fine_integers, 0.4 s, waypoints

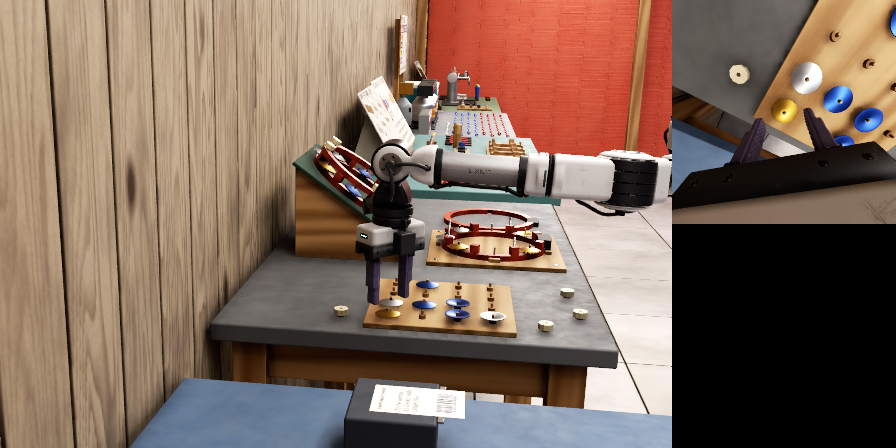R 819 276 51, 1 0 -100, -75 -66 0, 54. Base. Camera 798 1612 490, 8 -97 -23, -100 -9 1
81930,27591,5093,-28593,13010,-158,5420,0,0,0

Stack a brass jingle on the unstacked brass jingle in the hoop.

81939,27509,2328,-28591,12997,-169,5420,-10,6,0
